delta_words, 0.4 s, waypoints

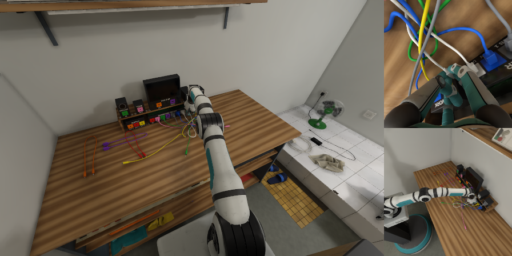R -14 700 916, -10 95 31, -27 -33 90, 24, tips 0 28 100, 12 -3 149, 14 12 149, -8 12 146, -9 -2 147. Base. Camera 735, 0 68 73, 100 0 0

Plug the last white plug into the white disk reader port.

R right 6 up 81 near 32 tipaway 2 ccw 1 tipright 22 close 15t500500499i482505489m493498498r512493492l515504490 B500500500
